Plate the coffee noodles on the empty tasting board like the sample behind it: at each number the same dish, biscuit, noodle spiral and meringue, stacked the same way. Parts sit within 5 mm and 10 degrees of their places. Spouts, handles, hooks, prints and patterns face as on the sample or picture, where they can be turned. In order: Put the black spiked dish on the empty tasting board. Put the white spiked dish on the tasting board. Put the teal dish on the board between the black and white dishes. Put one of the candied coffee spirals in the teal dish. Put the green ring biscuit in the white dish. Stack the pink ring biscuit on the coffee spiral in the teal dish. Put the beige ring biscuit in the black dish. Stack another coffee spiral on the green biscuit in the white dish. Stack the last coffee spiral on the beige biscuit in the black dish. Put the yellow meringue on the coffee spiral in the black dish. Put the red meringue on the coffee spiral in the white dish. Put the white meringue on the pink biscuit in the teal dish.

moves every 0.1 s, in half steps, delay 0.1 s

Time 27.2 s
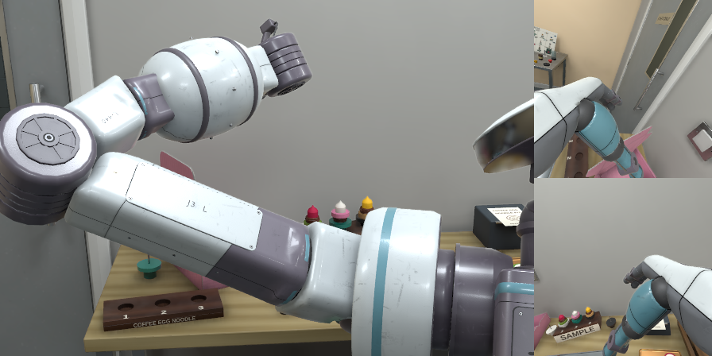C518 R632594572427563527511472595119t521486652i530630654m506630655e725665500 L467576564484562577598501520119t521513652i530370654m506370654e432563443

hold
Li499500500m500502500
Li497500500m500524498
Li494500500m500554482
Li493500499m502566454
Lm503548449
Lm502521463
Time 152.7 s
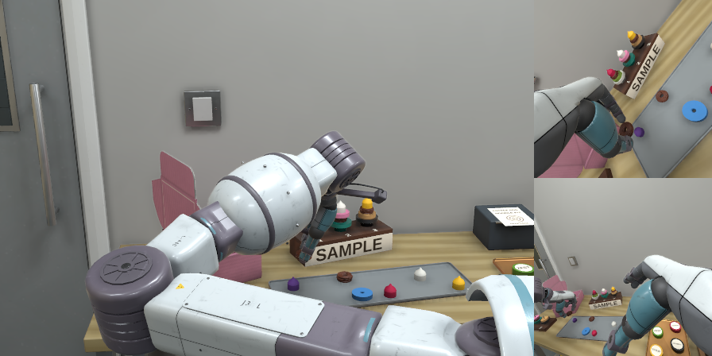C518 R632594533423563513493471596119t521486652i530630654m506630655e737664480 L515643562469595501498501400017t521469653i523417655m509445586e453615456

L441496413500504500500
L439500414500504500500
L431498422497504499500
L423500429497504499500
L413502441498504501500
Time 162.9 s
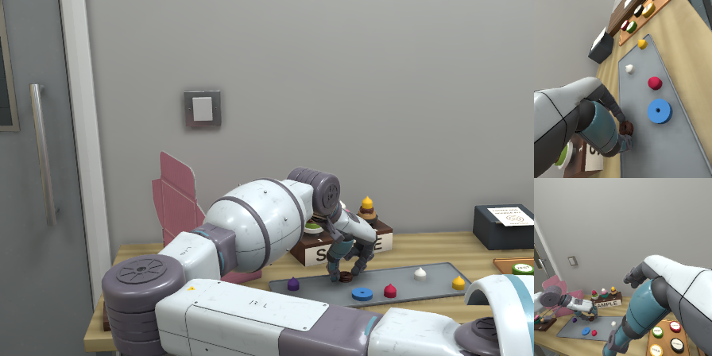C518 R632594533423563513493471596119t521486652i530630654m506630655e737664480 L538664578485595527414500450017t521467653i523415654m509446591e457620462

Lm500500496
hold
hold
L500488500
L500474500
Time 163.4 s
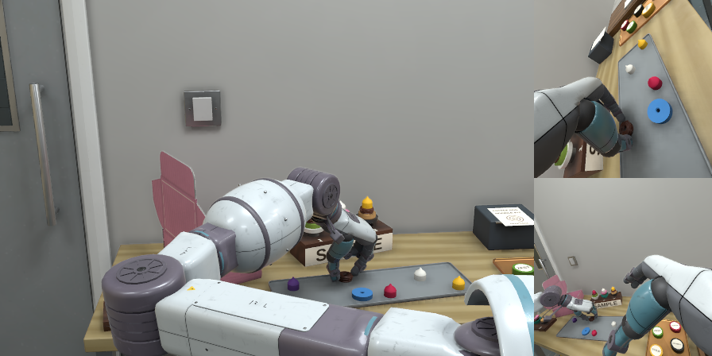C518 R632594533423563513493471596119t521486652i530630654m506630655e737664480 L538664578485595527414500450016t521467653i523415655m509446586e457620462

L499458498
L495446491500502500500
L485434472500506500500
L476430449500508500500
L464440428498512501500
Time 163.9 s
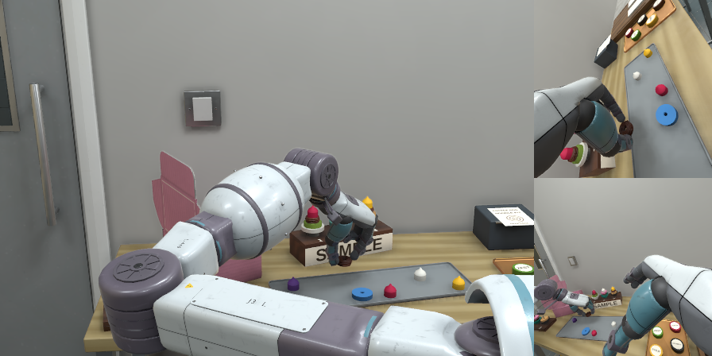C518 R632594533423563513493471596119t521486652i530630654m506630655e737664480 L537654576485595527413500451016t521467653i523415655m509446586e456618460

L455458412498514501500
L452480403498516501500
L449492402500518500500
L445498403497518499500
L438500406497520499500
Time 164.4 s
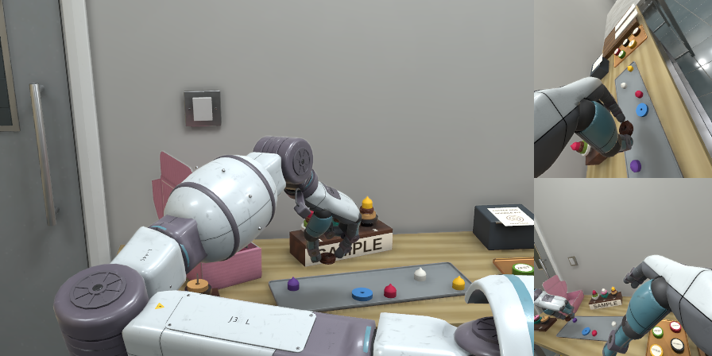C518 R632594533423563513493471596119t521486652i530630654m506630655e737664480 L525642552488595530407500464016t521467653i523415655m509446586e447615438

L423502423497522499500
L406500444497522499500
L394502476497522499500e493498455
L393502505498522501500e496504491
L393504528496520501500e502506521
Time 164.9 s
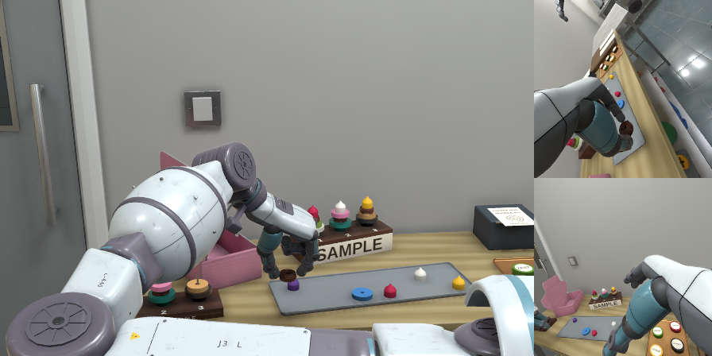C518 R632594533423563513493471595119t521486652i530630654m506630655e737664480 L504642534495595532401500483016t521467653i523415655m509446586e442612415

L396502542496518501500
L397504548498518501500
L399502550499516503500
L407504547499514503500
L421504539499512503500
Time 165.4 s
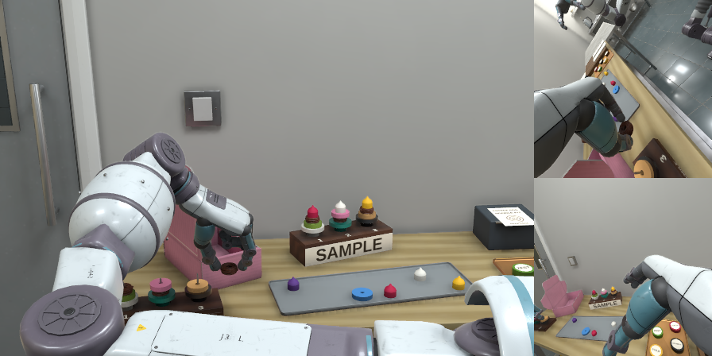C518 R632594533423563513493471596119t521486652i530630654m506630655e737664480 L476642544501595531400501501016t521467653i523415655m509446586e444613425

L442508529499510503500
L462510519e504498528
L482508509501502502500e502496512
L495502504e501498502
Le500498500
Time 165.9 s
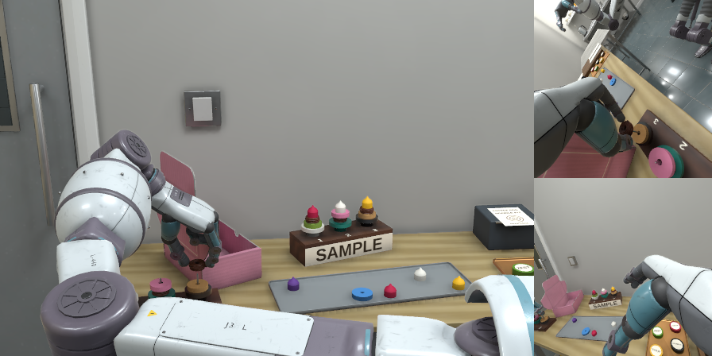C518 R632594533423563513493471596119t521486652i530630654m506630655e737664480 L462644551503595531400501509016t521467653i523415655m509446586e446614434

L500500500
hold
L500502500
L500510500t501496499
L498518501
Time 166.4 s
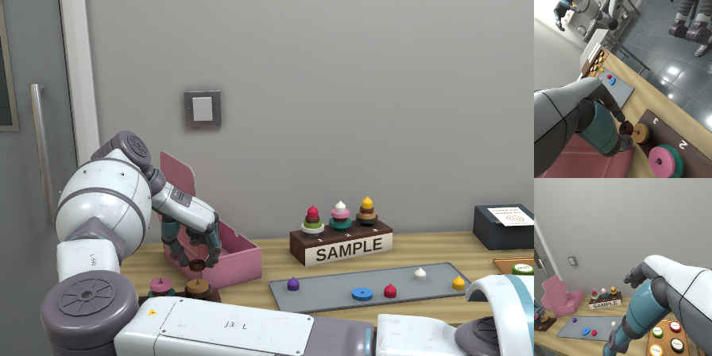C518 R632594533423563513493471596119t521486652i530630654m506630655e737664480 L462644551503595531400500509016t521467653i523415655m509446586e446614434

L498524501
L500528500
L500528500
L500524500
L500514500
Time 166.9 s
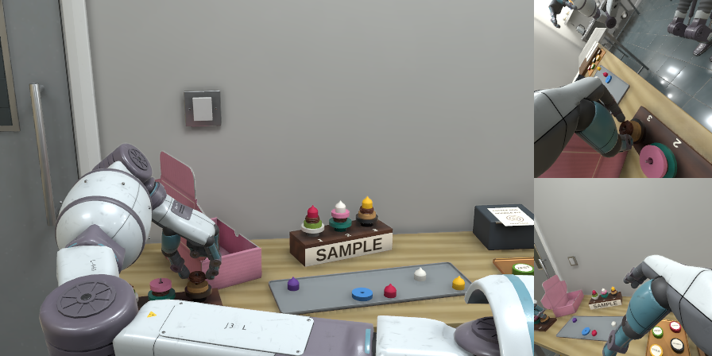C518 R632594533423563513493471596119t521486652i530630654m506630655e737664480 L462651551503595531400500509015t522466653i523415655m509446586e445615433

hold
L500500500
hold
Lt500498500i500503500
Lt500499500i500501500
Lt500501500i500499500
hold
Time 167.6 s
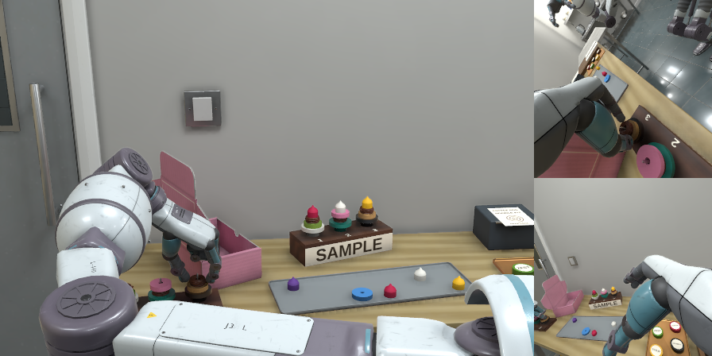C518 R632594533423563513493471596119t521486652i530630654m506630655e737664480 L462652551503595531400500509016t522467653i522415655m509446586e445615433

Lt500501500i500499500
Lt500501500i500499500
Lt500503500i499497500
Lt500506500i499495500m500500502
Lm500501504
Lt500504500i500498500m500500505
Lm500500505
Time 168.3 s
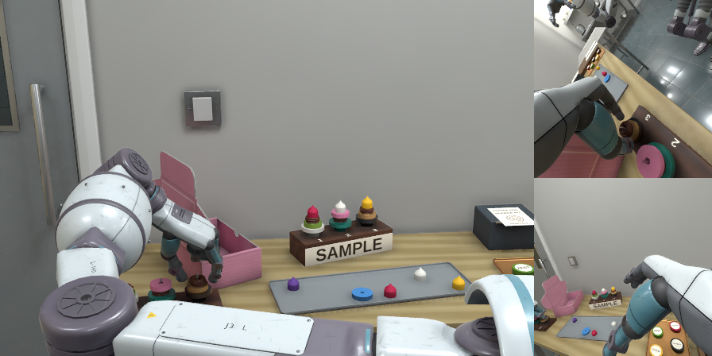C518 R632594533423563513493471596119t521486652i530630654m506630655e737664480 L462652551503595531400500509025t521473653i522409655m509446588e445615433

hold
L500498500
L500486500
L504474499
L524464489
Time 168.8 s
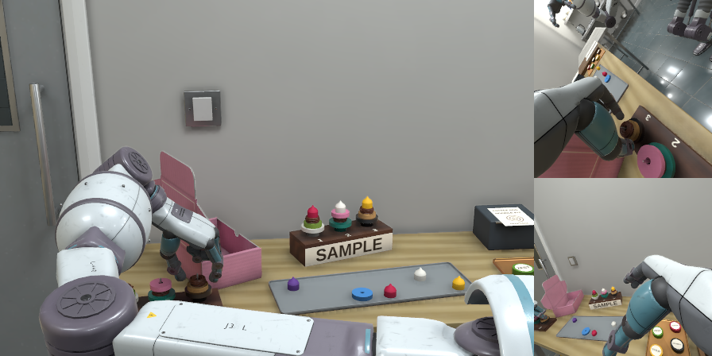C518 R632594533423563513493471596119t521486652i530630654m506630655e737664480 L462652551503595531400500509027t521474653i522409655m509446592e445615433

L547460478501498502500t500498500i500504500
L571466468
L586478461500496500500t500496499i500505499m500500498
L593490458t500497500i500502500m500500501
L595496457499498498500
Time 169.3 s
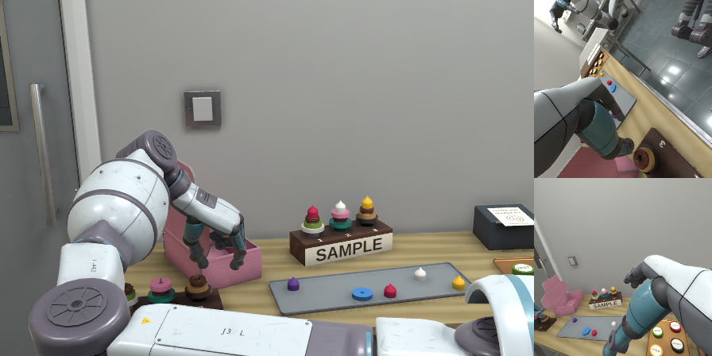C518 R632594533423563513492471596119t521486652i530630654m506630655e737664480 L476642545501595531400499506023t521472653i522413655m509446592e444613427

L597500458499498498500
L596500459499496498500
L597500463
L601500467500498496500
L604502475499498496500
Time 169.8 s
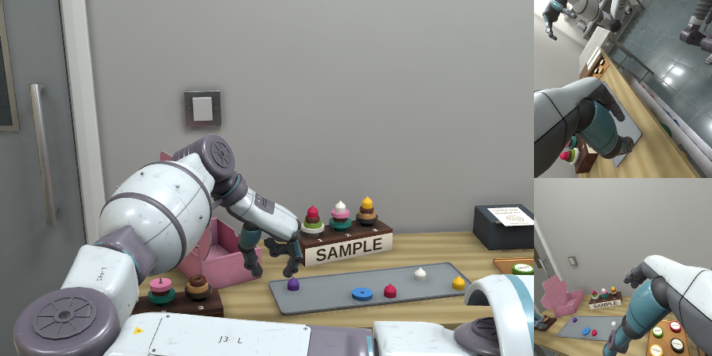C518 R632594533423563513492471596119t521486652i530630654m506630655e737664480 L502641534499595531400498503020t521470653i522413655m509446593e443612420

L602502482499496498500
L604502492
L604502498501498497500
Re502500499 L604502509499496498500e512502564
L603500518499496498500
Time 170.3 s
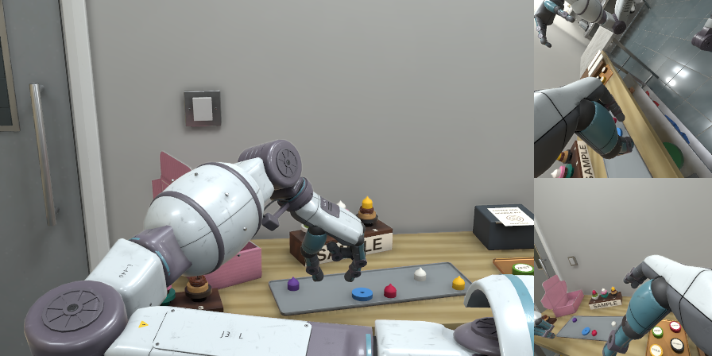C518 R632594533423563513493471596119t521486652i530630654m506630655e737664480 L530642530499595531400499500020t521470653i522413655m509446593e444614427

L608498529502496499500
L604500537502496499500
L595500547
L589500553499498498500e543500599
L585502559499496498500e547494595
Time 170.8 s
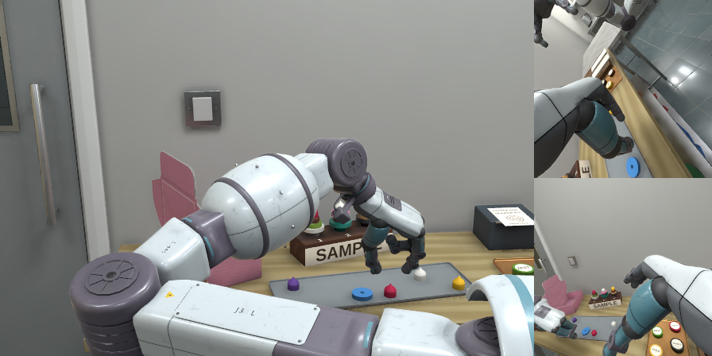C518 R632594533423563513493471596119t521486652i530630654m506630655e738664480 L558642538498595531400499496020t521470653i522413655m509446593e452614452

L584502562502496499500
L585506564
L583512565502496499500
L580518563
L577526560502496499500e556504568
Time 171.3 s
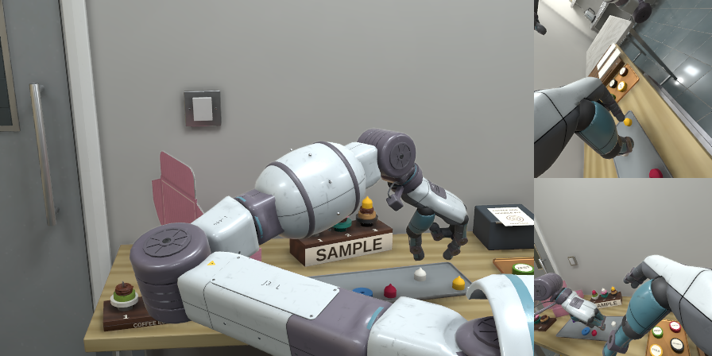C518 R632594533423563513493471596119t521486652i530630654m506630655e738664480 L579642553497595530400499494020t521470653i522413655m509446593e467614478

L564538550e549506554
L547544538
L526542522
L508534510
L499518503
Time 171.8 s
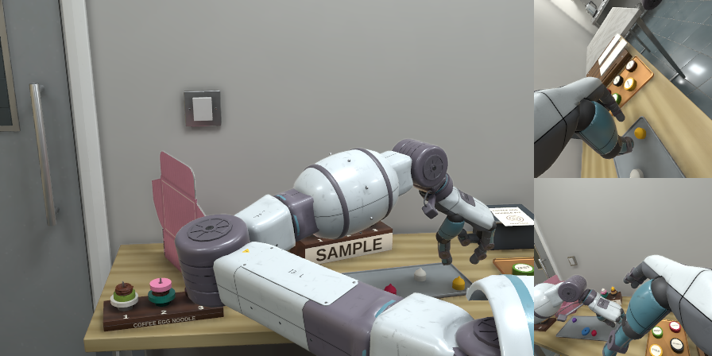C518 R632594533423563513493472596119t521486652i530630654m506630655e738664480 L597652567497595530400499492020t521470653i522413655m509446593e479617491

L498506501
hold
hold
L500514500
L500526500500498500500
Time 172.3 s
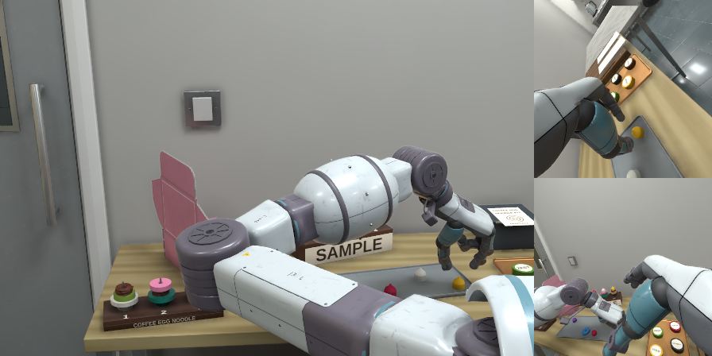C518 R632594533423563513493471596119t521486652i530630654m506630655e738664480 L597655567497595531400500491020t521470653i522413655m509446593e479618491

L500534500
L500534500
L500530500
L500522500e497502497
L500510500
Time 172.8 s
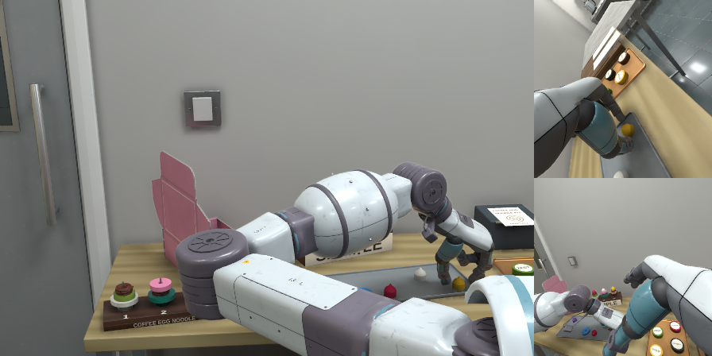C518 R632594533423563513493471596119t521486652i530630654m506630655e738664480 L597663567497595531400500491020t521470653i522414655m509446593e478622490

hold
Lt500497500i501505500
Lt500496500i501506500
Lt500496500i501506500
Lt500496500i501508500
Lt500496500i501508499
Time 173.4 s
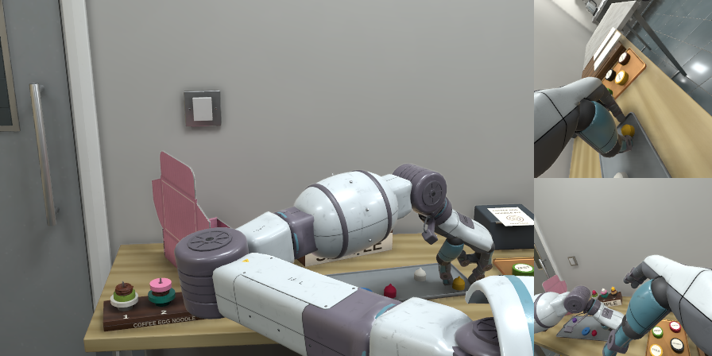C518 R632594533423563513493471596119t521486652i530630654m506630655e738664480 L597663567498595531400500491016t522468653i522415655m509446593e478622490

Lt500496500i502509499
Lt500496500i501507500
Lt500498499i500504499m500500499
Lt500497499m500500497
Lm500501496
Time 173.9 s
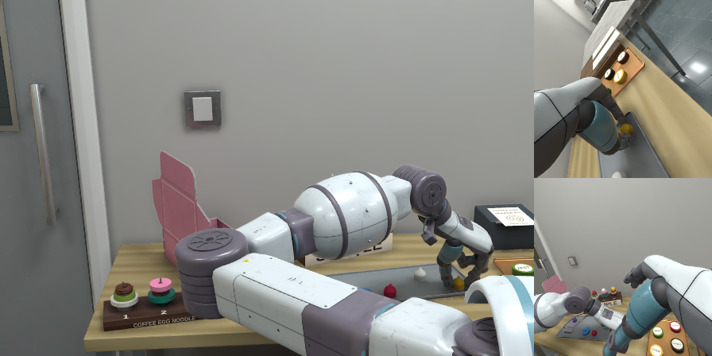C518 R632594533423563513493471596119t521486652i530630654m506630655e738664480 L597664567497595531400500491009t521464654i524423656m509446593e478622490

Lm500501496
Lm500500496
hold
hold
L500488500m500499498
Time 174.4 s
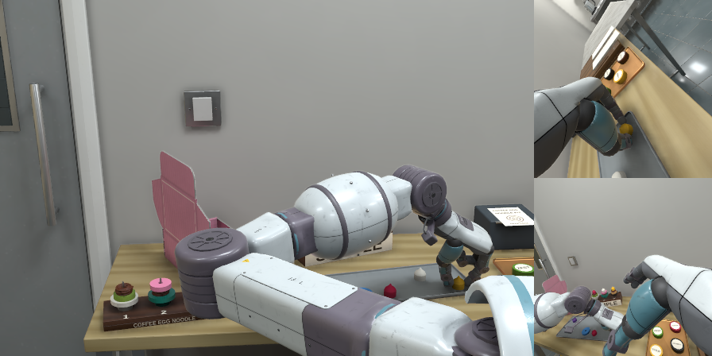C518 R632594533423563513493471596119t521486652i530630654m506630655e738664480 L597664567497595531400500491009t521464653i524423655m509446587e478622490

L500474500
L497460499
L491452493
L473440480500502500500
L454436464500504500500e465472464
